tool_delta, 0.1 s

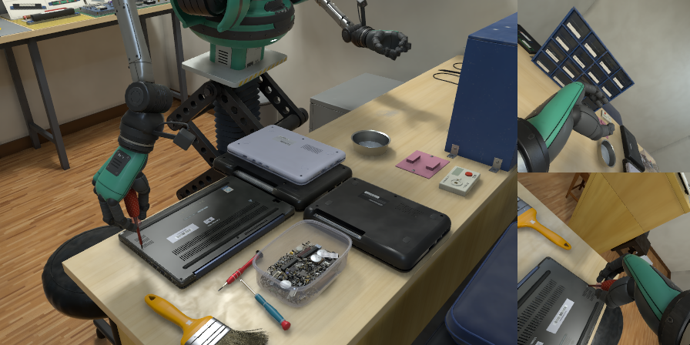R -234 493 672, 5 98 21, -66 19 -73, 10, tips 15 32 124, 24 58 125, 6 56 125, -10 43 56, -22 42 51. L 365 377 1314, -19 2 -98, -98 3 20, 42, tips 15 -18 124, 23 -75 126, 6 -75 125, -10 -40 66, -21 -39 60. Base. Camera 584, -1 51 86, 100 2 0

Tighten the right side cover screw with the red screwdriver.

R500500502501501507491t503516495i498490496m500498499r500500500l500500500 L500500500500500500501t500500500i500500500m500500500r500500500l500500500 B500500500
